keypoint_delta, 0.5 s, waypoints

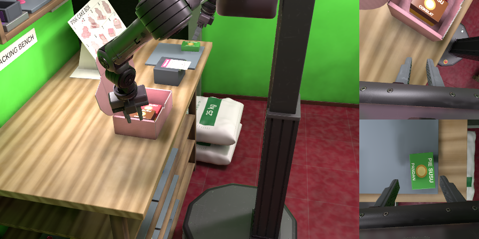R 65 786 1844, -40 91 6, 16 0 99, 76. L -158 733 1063, 8 94 33, 97 -14 18, 27. Base. Camera 1710, -1 57 82, 100 2 0

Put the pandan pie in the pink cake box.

R502504508500499500500499500 L500500500500500500500500500 B500500500
